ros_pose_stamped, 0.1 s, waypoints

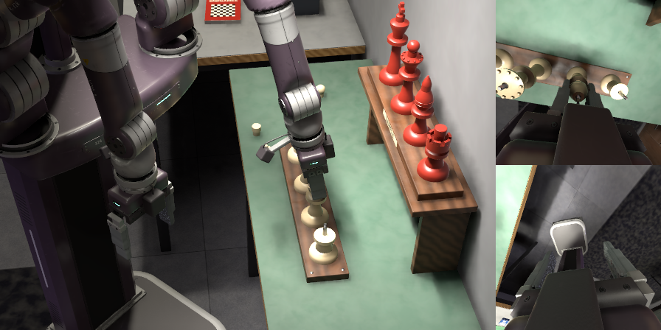R 315 -152 202, 0 0 -100, 0 -100 0, 94. L 425 208 112, 12 13 -98, 75 -67 0, 33. Base. Camera 1049 -726 1163, -49 57 -66, 77 64 -2
right_pose: {position: {x: 0.3151, y: -0.1521, z: 0.2018}, orientation: {x: 1.000, y: 0.000, z: -0.001, w: 0.000}}
right_gripper: {position: 0.0940}
left_pose: {position: {x: 0.4248, y: 0.2079, z: 0.1119}, orientation: {x: -0.909, y: -0.407, z: -0.083, w: 0.034}}
left_gripper: {position: 0.0327}
base: {forward: 0.0000, left: 0.0000, turn_left: 0.000}

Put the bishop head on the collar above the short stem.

right_pose: {position: {x: 0.3154, y: -0.1516, z: 0.2018}, orientation: {x: 1.000, y: 0.000, z: -0.001, w: 0.000}}
left_pose: {position: {x: 0.4257, y: 0.2080, z: 0.1122}, orientation: {x: -0.909, y: -0.407, z: -0.081, w: 0.035}}
left_gripper: {position: 0.0487}
base: {forward: 0.0005, left: -0.0002, turn_left: -0.001}
